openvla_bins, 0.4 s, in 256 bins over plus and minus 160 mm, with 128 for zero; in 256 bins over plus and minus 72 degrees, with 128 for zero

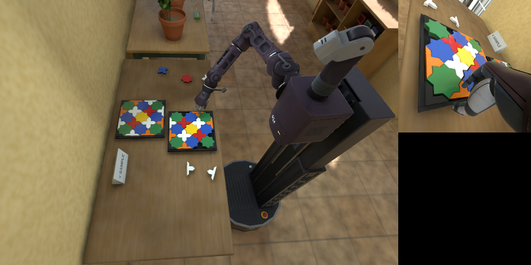R 18 -129 1183, -6 53 84, -61 65 -45, 20, tips 13 17 105, 13 62 106, 5 36 62, -9 33 54, -18 33 47. Base. Camera 979, 6 -53 -85

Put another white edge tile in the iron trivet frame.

119 98 146 126 148 160 63 128 128 128 128 128 128 128 128 128 128 129 129 128 128 130 128 128 128
